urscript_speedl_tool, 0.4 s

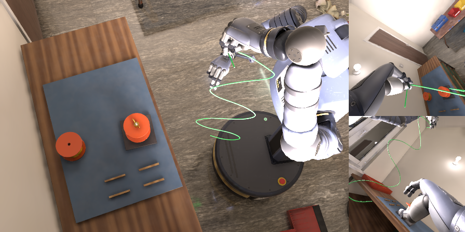R 189 1405 688, -41 53 -74, -26 -85 -46, 43, tips 15 18 124, 24 76 125, 6 75 125, -10 40 66, -21 39 59. L 141 757 466, -38 93 -3, 49 18 -85, 0, tips 16 -44 125, 24 -51 126, 7 -48 126, -10 -43 56, -22 -42 51. Base. Camera 2355, 1 93 36, 100 -1 0

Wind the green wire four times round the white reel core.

speedl(in_tool([0.000, 0.000, 0.000, 0.00, 0.00, 0.00]), a=5) # right
rq_move(141) # right
set_thumb([0.000, 0.000, 0.000]) # right
set_index([0.000, 0.000, 0.000]) # right
set_middle([0.000, 0.000, 0.000]) # right
set_ring([0.000, 0.000, 0.000]) # right
set_little([0.000, 0.000, 0.000]) # right
speedl(in_tool([0.000, 0.000, 0.000, 0.00, 0.00, 0.00]), a=5) # left
rq_move(255) # left
set_thumb([0.000, 0.000, 0.000]) # left
set_index([0.000, 0.000, 0.000]) # left
set_middle([0.000, 0.000, 0.000]) # left
set_ring([0.000, 0.000, 0.000]) # left
set_little([0.000, 0.000, 0.000]) # left
set_base([0.000, 0.000, 0.000])
